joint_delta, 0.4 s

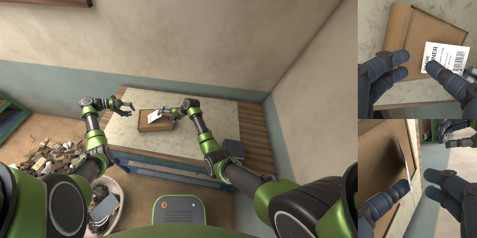R joints -16 25 68 29 -78 -65, 635 118 1006, 18 93 -31, 6 31 95, 15, tips 0 -17 145, 12 16 147, -12 16 146. L joints 28 31 61 78 -99 90, 646 310 1023, 20 -58 -79, 26 -75 61, 19, tips 0 18 145, 12 -18 146, -12 -18 147. Torso joints 746. Base. Head 0 56. Camera 106 2 1739, 56 0 -83, 0 -100 0

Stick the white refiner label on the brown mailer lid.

R487501489467528555499t500500500i500500500m500501500 L439457557500557527500t500499500i500500500m500500499 B500500500 E501500
